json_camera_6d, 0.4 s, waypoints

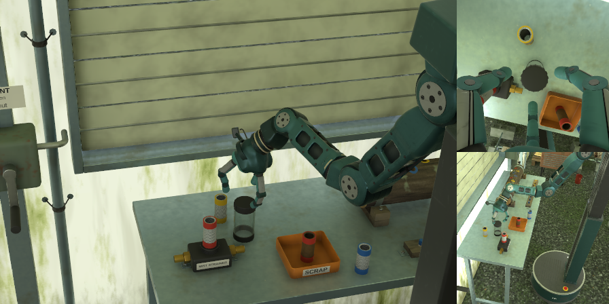R 42 97 1925, -15 75 65, 99 14 7, 77, tips 0 -47 153, 41 24 152, -40 23 153. Base. Camera 1254, 2 -85 -53
{"arm": {"position": [0.042, 0.097, 1.925], "rotation": [0.035, -0.652, 0.757, 0.988, 0.135, 0.071], "gripper": 0.077, "thumb": [0.000, -0.047, 0.153], "index": [0.041, 0.024, 0.152], "middle": [-0.040, 0.023, 0.153]}, "base": [0.000, 0.000, 0.000]}

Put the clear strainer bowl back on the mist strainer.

{"arm": {"position": [0.041, 0.126, 1.946], "rotation": [0.091, -0.537, 0.839, 0.995, 0.075, -0.060], "gripper": 0.064, "thumb": [0.000, -0.039, 0.153], "index": [0.035, 0.021, 0.152], "middle": [-0.034, 0.019, 0.153]}, "base": [0.000, 0.000, 0.000]}
